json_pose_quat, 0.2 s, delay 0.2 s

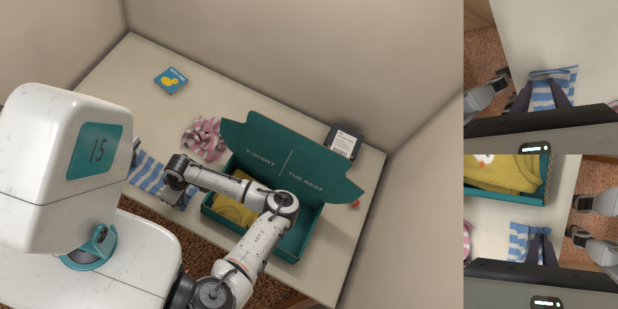R 367 -38 16, 0 1 -100, -99 17 0, 9. L 408 169 14, 0 0 -100, 98 -17 0, 45. Base. Camera -27 -229 1179, 47 6 -88, 32 -94 11
{"right": {"position": [0.367, -0.038, 0.016], "rotation": [0.001, -0.644, 0.765, 0.004], "gripper": 0.009}, "left": {"position": [0.408, 0.169, 0.014], "rotation": [0.001, -0.766, -0.642, -0.002], "gripper": 0.045}, "base": [0.000, 0.000, 0.000]}

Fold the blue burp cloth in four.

{"right": {"position": [0.367, -0.040, 0.013], "rotation": [0.000, -0.644, 0.765, 0.002], "gripper": 0.008}, "left": {"position": [0.409, 0.169, 0.020], "gripper": 0.046}}
